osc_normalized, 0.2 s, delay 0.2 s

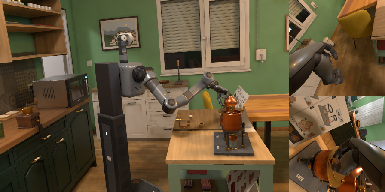R 383 -645 1007, -40 -32 -86, 64 -77 -1, 17, tips 17 31 123, 25 64 124, 6 65 125, -13 41 58. L 522 351 1056, 0 0 -100, -100 9 0, 17, tips 17 -23 108, 26 -69 109, 6 -44 75, -13 -40 67. Base. Camera -1167 -1653 1464, 63 75 -20, 75 -65 -8

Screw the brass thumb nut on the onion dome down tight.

[0.000, 0.000, 0.000, -0.004, 0.010, -0.010, 0.95, 0.006, 0.051, -0.013, -0.003, -0.021, -0.005, 0.000, -0.025, -0.006, -0.001, 0.006, -0.006, 0.000, 0.000, 0.000, 0.000, 0.000, 0.000, 0.65, 0.000, 0.000, 0.000, 0.000, 0.000, 0.000, 0.000, 0.000, 0.000, 0.000, 0.000, 0.000, 0.000, 0.000, 0.000]
